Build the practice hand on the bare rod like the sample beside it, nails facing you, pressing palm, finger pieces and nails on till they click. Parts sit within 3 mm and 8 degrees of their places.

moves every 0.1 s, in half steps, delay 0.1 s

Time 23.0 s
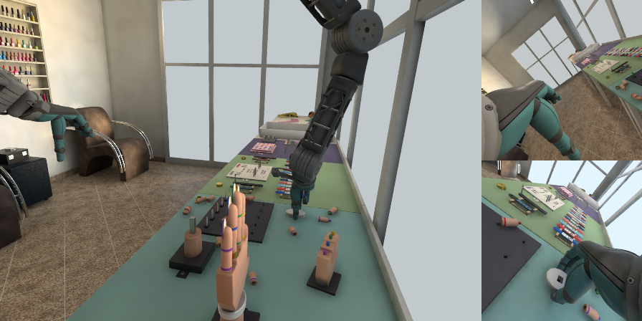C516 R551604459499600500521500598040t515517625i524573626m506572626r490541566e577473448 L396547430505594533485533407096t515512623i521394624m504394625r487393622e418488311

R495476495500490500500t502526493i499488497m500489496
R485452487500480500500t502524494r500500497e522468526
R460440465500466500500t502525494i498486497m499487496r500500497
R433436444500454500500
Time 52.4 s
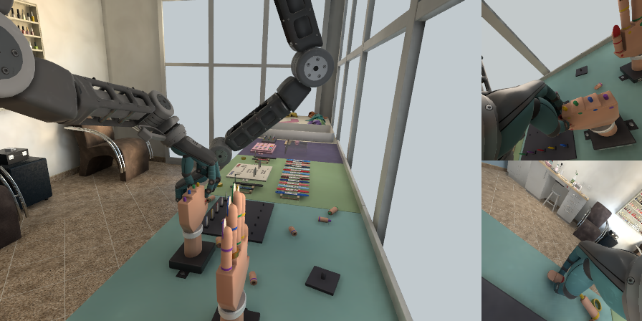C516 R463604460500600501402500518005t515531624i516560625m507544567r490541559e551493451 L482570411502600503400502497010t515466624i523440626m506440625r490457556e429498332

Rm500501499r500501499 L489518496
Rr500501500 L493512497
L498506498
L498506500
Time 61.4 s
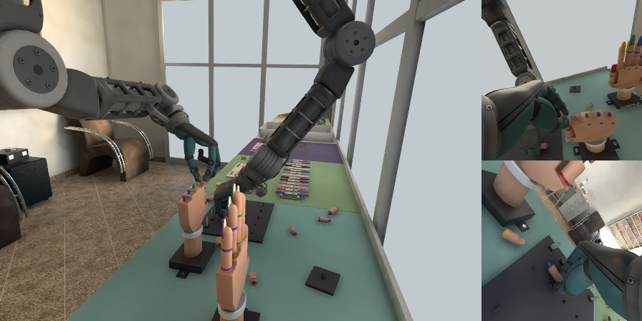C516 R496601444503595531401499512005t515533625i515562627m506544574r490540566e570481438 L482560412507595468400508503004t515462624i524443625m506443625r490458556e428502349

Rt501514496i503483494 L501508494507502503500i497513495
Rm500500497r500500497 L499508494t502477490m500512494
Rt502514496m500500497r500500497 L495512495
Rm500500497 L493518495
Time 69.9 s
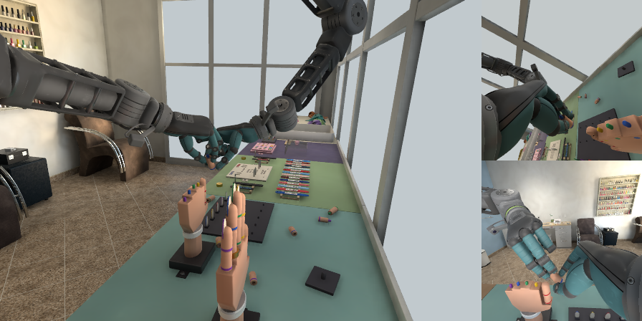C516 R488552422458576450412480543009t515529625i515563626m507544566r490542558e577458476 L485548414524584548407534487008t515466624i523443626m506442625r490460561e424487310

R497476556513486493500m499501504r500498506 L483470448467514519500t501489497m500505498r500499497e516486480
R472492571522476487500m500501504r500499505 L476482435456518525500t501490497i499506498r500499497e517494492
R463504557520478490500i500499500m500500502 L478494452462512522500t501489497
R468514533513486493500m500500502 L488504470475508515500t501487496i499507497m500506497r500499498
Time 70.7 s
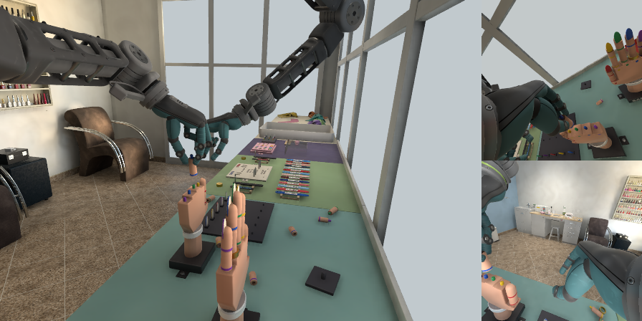C516 R480553440476588459404484522016t515525624i515568625m506545573r490540566e577454481 L479544397506599510400507493009t515466624i524443626m506442625r490457556e428486309

R466522525509490496500e458518543 L496514491489504506500
R467524529509490494500m500499501 L499516496493504504500
R469524527509490494500 L499518496493502504500
R469526529509492494500 L500518498495502503500
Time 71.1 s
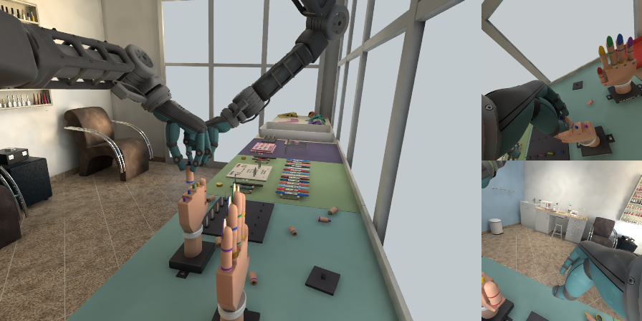C516 R473558445482591462402486514015t515525625i515568625m507544574r490540566e568458488 L478548394502600501400502496009t515466624i524443625m506442625r490457556e429488311

R465526530509492496500 L500512498
R466524532509492496500 L500506498498500500500
R476514523505494497500
hold
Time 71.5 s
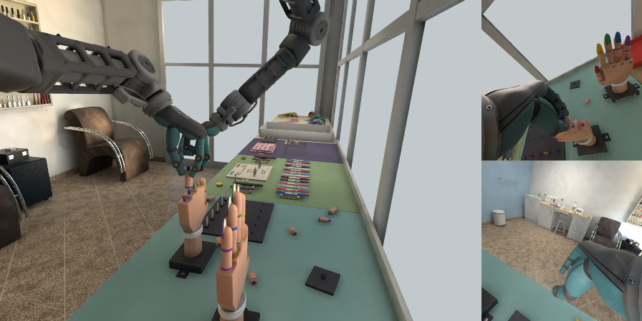C516 R466563452487594468401489508015t515525625i515568625m507544574r490540566e557461497 L478550394501600499400501496009t515466624i524443625m506442625r490457556e429489313

R500502500
hold
hold
Rt500498500i500504501
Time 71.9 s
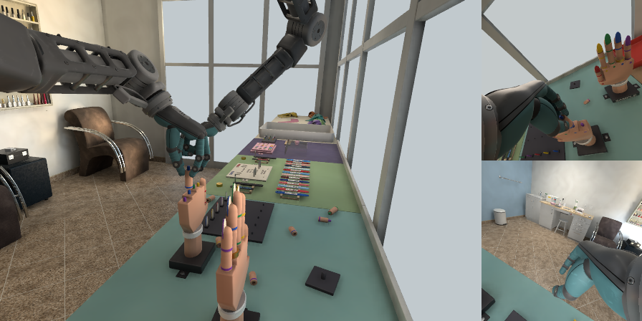C516 R466563453487594468401489507015t515525625i515568625m507544574r490540566e555461498 L478550394501600499400501496009t515466624i524443625m506442625r490457556e429489313

Rt499488501i499515502
Rt499474501i499528501
Rt500468499i500531498
Rt501474497i501522496
hold
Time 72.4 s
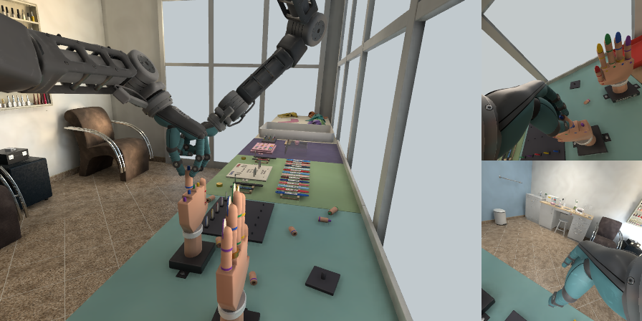C516 R466563453487594468401489507052t514502626i514595627m507544574r490540566e555461498 L478550394501600499400501496009t515466624i524443625m506442625r490457556e429489313

hold
hold
hold
R500500502502498500500t500502500i500499500
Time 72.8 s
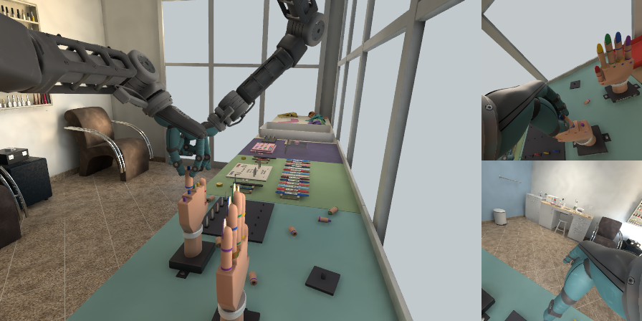C516 R466563452487594468401489507069t515488623i515601625m507544574r490540566e555461498 L478550394501600499400501496009t515466624i524443625m506442625r490457556e429489313

R500508508505494505500t500515501i500489500 L500502502498500498500
R499516516511490512500t500516499 L498504502495500497500
R502522520513486514500t500515495 L500504500
R501522524515486513500t500512488i500492488 L500504500
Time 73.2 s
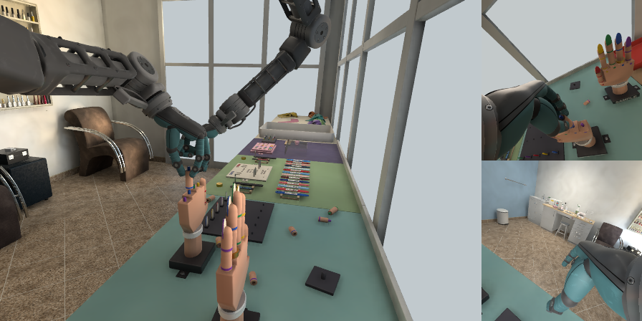C516 R466566455484595472401483501049t516503623i515590626m507544574r490540566e557463495 L478550394502600497400502496009t515466624i524443625m506442625r490457556e429490314

R500522529517486513500t500511484i500488482 L498506500
R500532541525482513500t501511488i501490484 L500508500
R500542557531478514500t501511493i501491492 L500508500
R499550566532478508500t500501499i500501501
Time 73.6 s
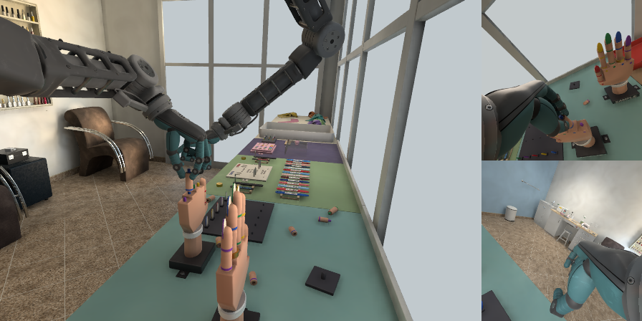C516 R466572463478596485404475484028t516517608i516578608m507544574r490540566e564470481 L478552394502600497400502496009t515466624i524443625m506442625r490457556e429490314

R498552570529484500500t500504499i501496499m500500499r500500499 Lt502489497i499506498m500505498
R493550573518490490500t499499499i500498499m500500501r500500501 Lt503488497
R494554569506494480500t500503499i501494498m500500499r500500499 Lt503486496i498507498m500506498
R494554569490498473500t500501500m500500501r500500501
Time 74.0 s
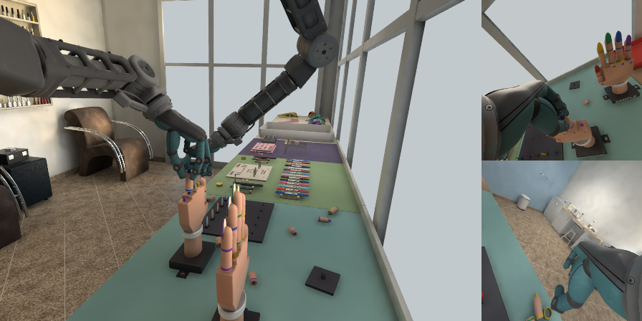C516 R465584479481598499406482470023t516521606i516573608m507544574r490540566e560477477 L478552394502600497400502496008t515466624i524443625m506442625r490457556e429490314

R495556562477500468500t501500500i500499500 Lt502487496
R496552552469500468500t500503499i500497499m500500499r500500499
R496546540462500473500t500499500i500499500m499500500r500500501
R499542525461500480500t500502499i501496499m500500499r500500499
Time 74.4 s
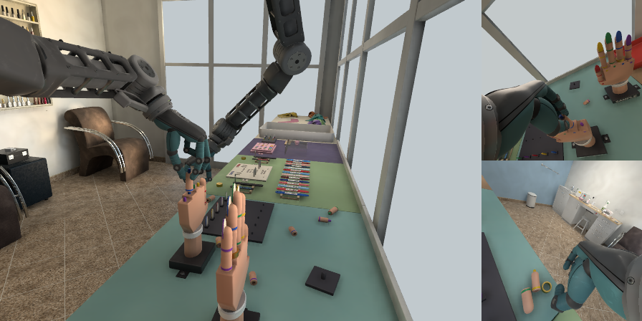C516 R465596490503598480404497471019t517522606i517570607m507544573r490540565e543483485 L478552394502600497400502496008t516466624i523443626m506442625r490457556e429490314

R500536512466500485500t501501501i500501501m500500501r500500501
R504530501478500490500
R505526495487500495500t500500501
R505518495
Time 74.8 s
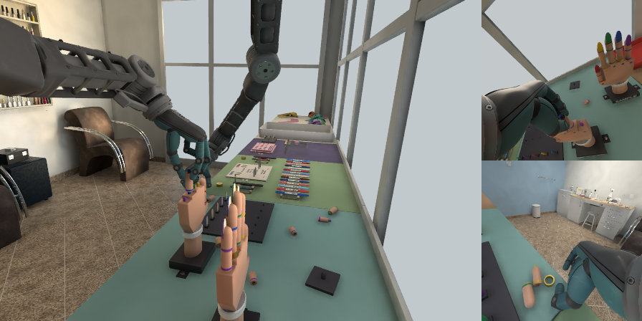C516 R465603491512590459404499471018t517523607i517570608m506544574r490540566e520489483 L478552394502600497400502496008t516466624i523443626m506442625r490457556e429490314

hold
R504502501500500498500
hold
hold
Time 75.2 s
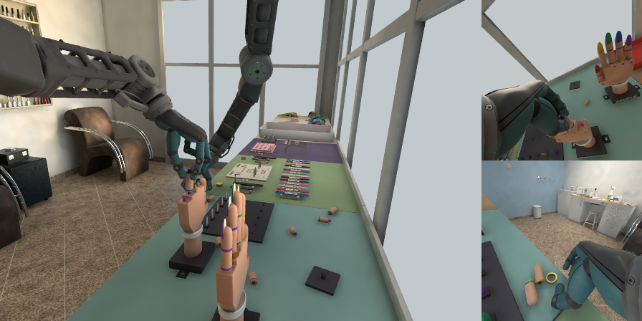C516 R466604491513589457404500471018t517523607i517570608m506544574r490540566e514490482 L478552394502600497400502496008t516466624i523443626m506442625r490457556e429490314

hold
hold
hold
R502500502
hold
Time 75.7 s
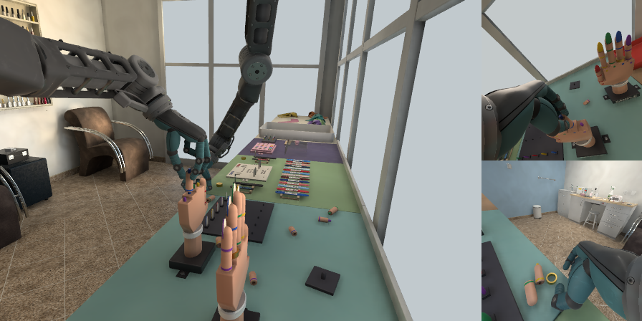C516 R466604491513589457404500471018t517523607i517570608m506544574r490540566e514490482 L478552394502600497400502496008t516466624i523443626m506442625r490457556e429490314

hold
hold
L496504499501500496500t501485495i499509496m500508497
L493504497503500493500t502478492i498513495m499511495
L491506498501500496500t502477491
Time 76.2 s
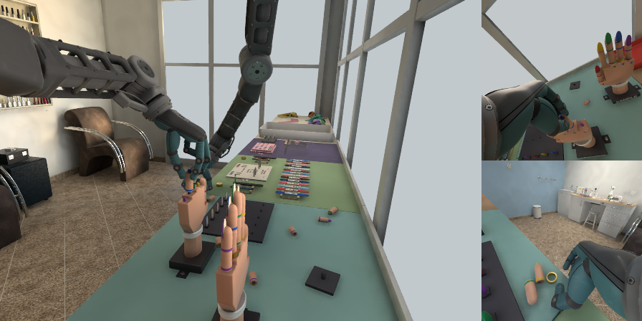C516 R466604491513589457404500471018t517523607i517570608m506544574r490540566e514490482 L478552394504600497400504496008t515466624i524443626m506442625r490457556e429490314

L494508499
L494512499t503477491m500511495
L492518500
L491522498e501500504
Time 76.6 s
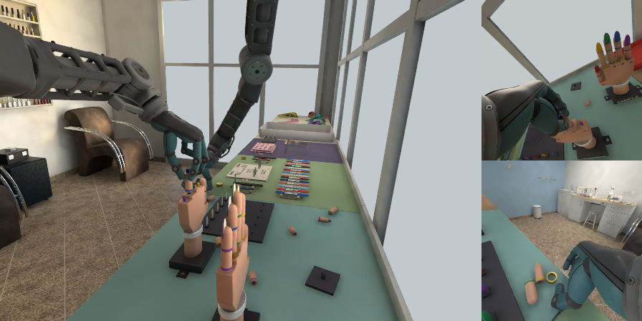C516 R466604491513589457404500471018t517523607i517570608m506544574r490540566e514490482 L477552394506600498400506496007t515465624i524444625m506442625r490457556e427490313

L489526498e502500502
L491524496
L495520495
L499510496
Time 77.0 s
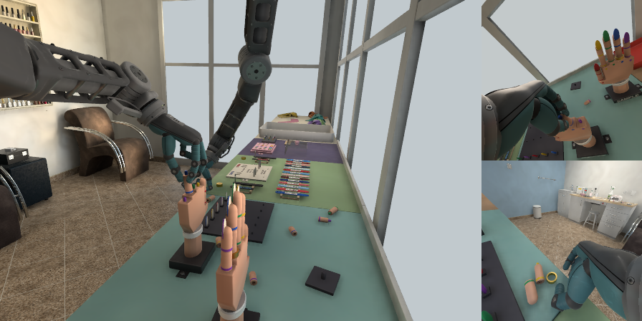C516 R466604491513589457404500471018t517523607i517570608m506544574r490540566e514490482 L476554394507600498400507496007t514464624i525445625m506441625r490457556e428489314

L504504497
L504502497
hold
L502504500
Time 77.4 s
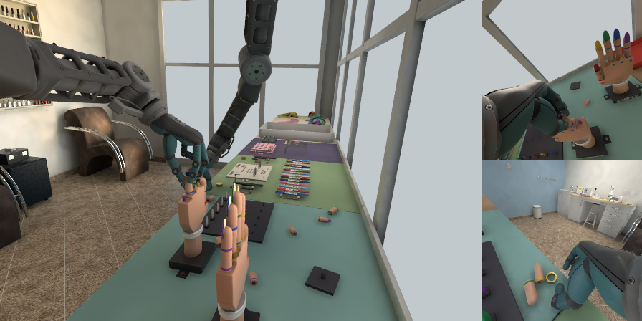C516 R466604491513589457404500471018t517523607i517570608m506544574r490540566e514490482 L477554394506600498400506496007t514464624i525444625m506441625r490457556e428489313

hold
R502502498
R503508485
R507514474502500502500 L504504499
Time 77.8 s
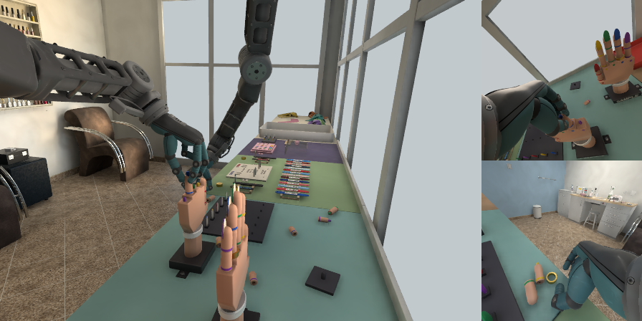C516 R466604491513589457404500471018t517523607i517570608m506544574r490540566e514490482 L477554394506600498400506496006t514464624i525444625m506441625r490457556e428489314

R508520472
R508522480t500505500i500495500 Lt503483494i497509497m499509496
R502516489 L502502498t501494498i499503499m500503499
Ri500495500 Lt500501500i500499500m500499500
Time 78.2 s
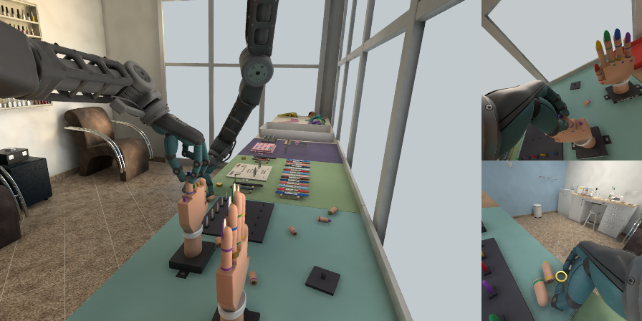C516 R468608486513590458404500471017t517524607i517570608m506544574r490540566e514492479 L477554394506600498400506496006t514464624i525444626m506441625r490457556e428489314

R501506496t499503500i500495500 L502500498t500503500i500497500m500497500
L500496498500502498500t500505500i500495500m500495500
Rt499502500i501496500 L498476498503504493500t501510500i500487499m500490499r500502504
Rt499503501i501496501 L489458498505506487500i499490499m500492499r500501505
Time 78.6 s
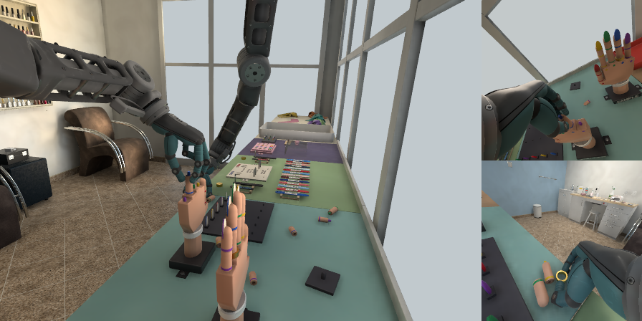C516 R467609486512590458404500471011t519527606i518564607m506544574r490540566e513492478 L477553394506600498400506497013t514468624i525441626m506438626r490457556e428489314

Rt499501500i500499500r500500499 L466466493508512470500t501505501i499494500m500496500r500501505e459494488
Rt499503499i500497499m500500497r500500497 L438488488511514453500t500501500r500501506e439492490
Rt499505498i501495497 L409516486509502447500t500499500e436490489
Ri501495498m500500497r500500497 L390538484505484448500r500501504e449488488
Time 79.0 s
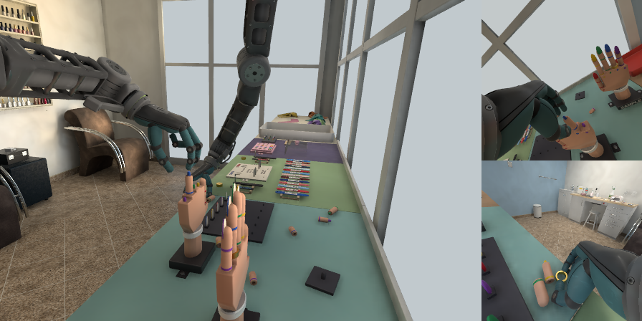C516 R468609486512590458404500471009t519528606i518562607m506544574r490540565e512492478 L471547393527596502404527505029t515475624i524432625m506431625r490459562e420488312

Rt499506498i501493498m500500497r500500497 L385550485500468461500e470486484
Rm500500497 L387554485496456478500e490484480
Rm500500497r500500497 L398554482492448493500e504480473
L407548483489448506500e514478470
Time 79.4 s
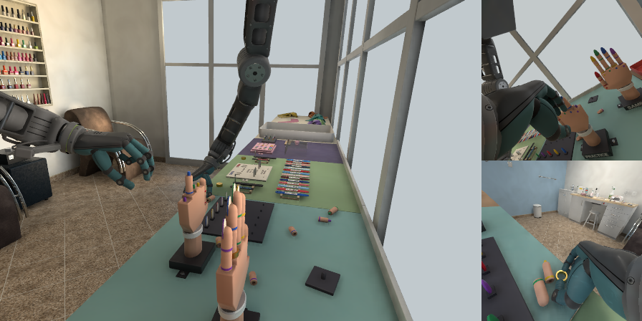C516 R468609486512590458404500471008t519530606i518563607m506544569r490540561e513492478 L448556390552584513417554486028t515475624i524432625m506431625r490460566e413485308

Rm500500497r500501497 L426536487490458510500e515480474
L447524491492468510500
L472512494495482507500
Rm500500497r500501498
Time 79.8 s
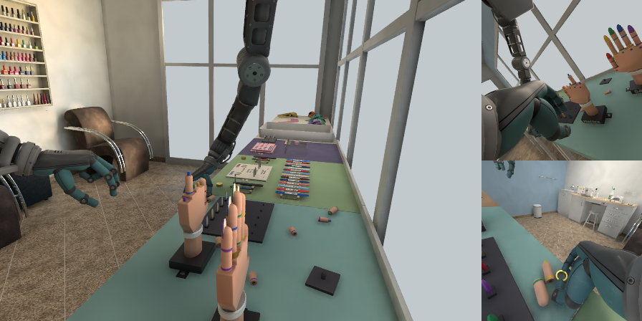C516 R468609486512590458404499471008t519530606i518563607m506544566r490541558e513492478 L431564388542588523424548457028t515475624i524432625m506431625r490460566e415481303

L500500500
hold
R501502496m500501499r500501499
R499482496500498498500
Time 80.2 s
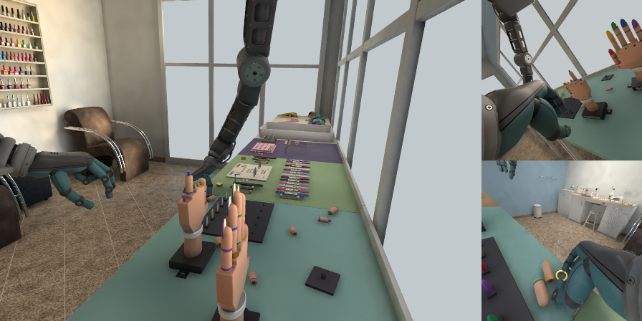C516 R468609486512590458404499471008t519530606i518563607m506544563r490542556e513492478 L430565388540589523424546454028t515475624i524432625m506431625r490460566e416481302

R496458491500490500500
R490438473500470500500t500503498i501494497
R483428446498452500500t500502499i501495498e540468543
R481422420498442500500t500503498i501494497
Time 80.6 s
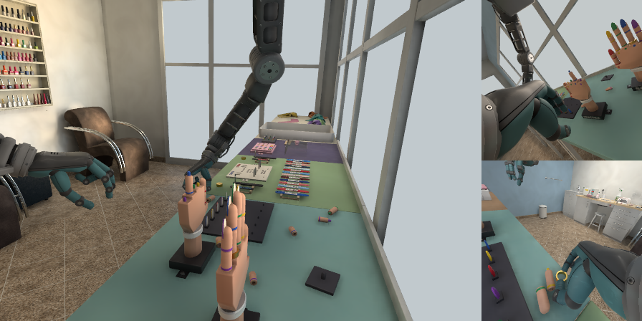C516 R467601483517590460408500461009t518530606i518563608m506545563r490543556e524489483 L430565387540589523424546454028t515475624i524432625m506431625r490460566e416481302

R488420404498438500500i501493497
R492422393498438500500t500504498
R491426389500440500500t500505497i501492496
R495430389500442498500
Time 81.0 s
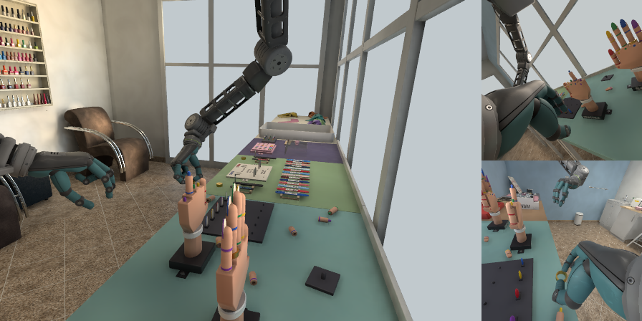C516 R464584463533590471434500424009t518530606i518563608m506545563r490543556e528483490 L430565387540589523424546454028t515475624i524432625m506431625r490460566e416481302

R499430386498444498500
R500432384498444500500
R505436385498446500500e446510495
R509438384498448498500
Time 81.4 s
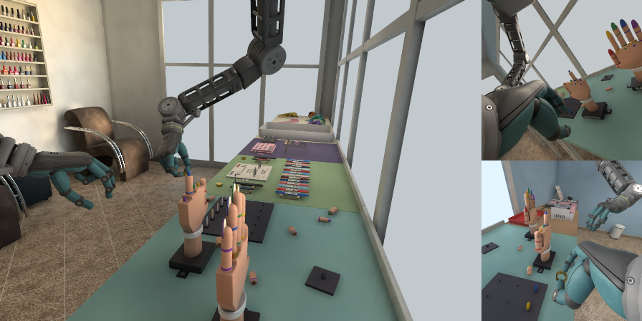C516 R464568439542590488472500404009t519530606i518563608m506545563r490543556e522483491 L430565387540589523424546454028t515475624i524432625m506431625r490460566e416481302

R511438385500448498500
R518442382500450500500t499503498i501494497
R525446384500454500500t500501499i501496498m500500501r500500501
R535456395500466498500m500500502
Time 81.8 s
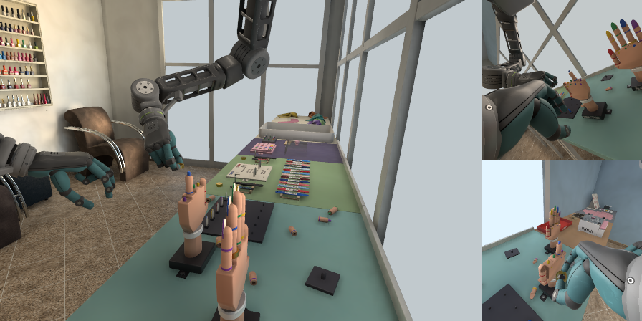C516 R467555414543590505511500401009t519530606i518563608m506545563r490543556e508487486 L430565387540589523424546454028t515475624i524432625m506431625r490460566e416481302

R542470409498480498500r500499502
R541494442498492500500t499501499m500500502
R529512473
R515514493
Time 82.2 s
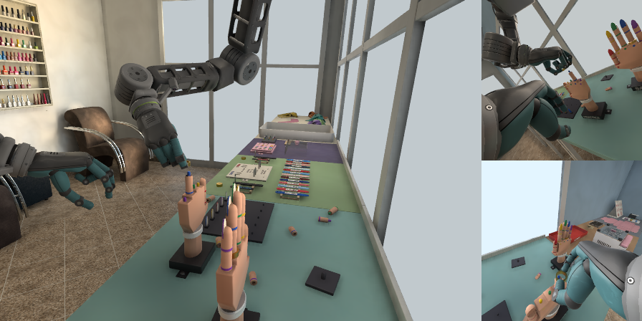C516 R476549395542590513529500404009t519530606i518563608m506545565r490542557e502491478 L430565387540589523424546454028t515475624i524432625m506431625r490460566e416481302

hold
hold
hold
hold
hold
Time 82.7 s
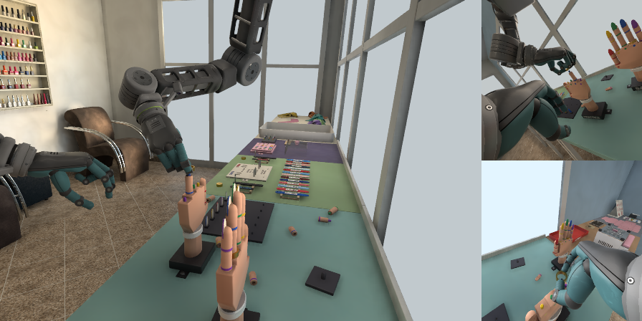C516 R477551394542590512529500404009t518530606i518563608m506545566r490542558e503492477 L430565387540589523424546454028t515475624i524432625m506431625r490460566e416481302

R498500500
hold
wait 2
R500508500502500500500
R498516500504500499500
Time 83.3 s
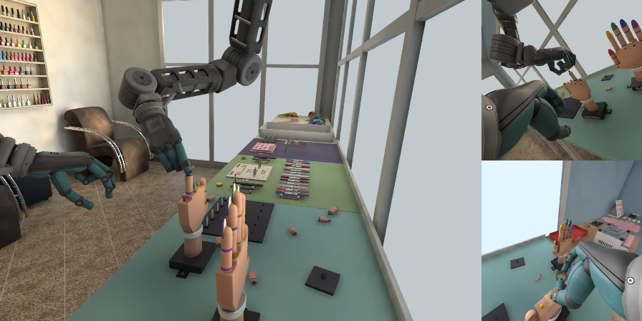C516 R477551394542590512529500404009t518530606i518563608m506545566r490542558e503492477 L430565387540589523424546454028t515475624i524432625m506431625r490460566e416481302

R498516500
R500512500
R500510500
R500510498
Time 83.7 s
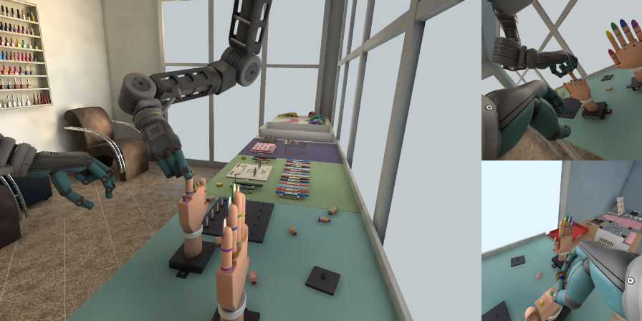C516 R477554395542590514529501404009t518530606i518563608m506545566r490542558e503492476 L430565387540589523424546454028t515475624i524432625m506431625r490460566e416481302

hold
hold
hold
R500514500
